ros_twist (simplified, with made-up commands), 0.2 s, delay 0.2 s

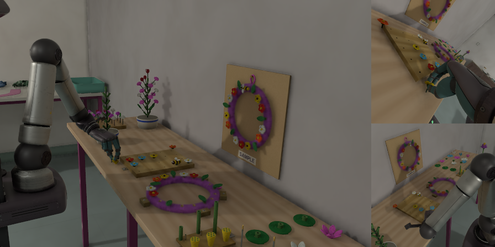R 381 99 29, 16 -27 -95, 47 -82 31, 6, tips 15 36 124, 24 56 126, 6 57 125, -10 42 57, -21 41 52. Base. Camera -92 -1206 557, 51 82 -26, 85 -52 3

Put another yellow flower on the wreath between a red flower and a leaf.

twist: {linear: {x: 0.000, y: -0.001, z: 0.026}, angular: {x: 0.00, y: 0.00, z: 0.00}}
gripper: {position: 0.000}
thumb: {thumb_x: 0.000, thumb_y: 0.000, thumb_z: 0.000}
index: {index_x: 0.000, index_y: 0.000, index_z: 0.000}
middle: {middle_x: 0.000, middle_y: 0.000, middle_z: 0.000}
ring: {ring_x: 0.000, ring_y: 0.000, ring_z: 0.000}
little: {little_x: 0.000, little_y: 0.000, little_z: 0.000}
cmd_vel: {linear: {x: 0.000, y: 0.000}, angular: {z: 0.00}}
